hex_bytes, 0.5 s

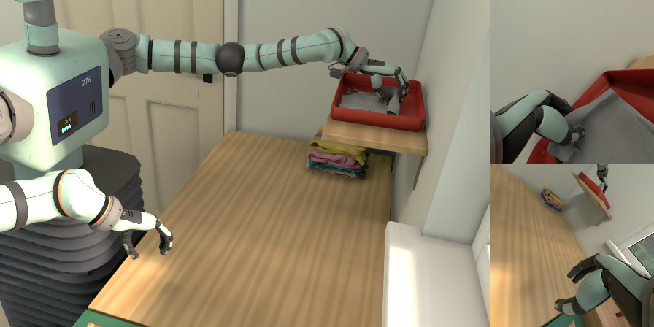R -174 561 594, 10 99 3, 95 -10 30, 40, tips 12 13 105, 18 66 106, 3 66 105. L 370 375 933, 43 89 -14, -85 45 27, 13, tips 12 -26 104, 18 -52 105, 3 -52 105. Base. Camera 723, 1 52 86, 100 -2 0

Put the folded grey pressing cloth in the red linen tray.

8008008008008008008188008008008008008008008008007FD7818308937F7803BB78028147FE7FE7E78017FD7E2802800800800
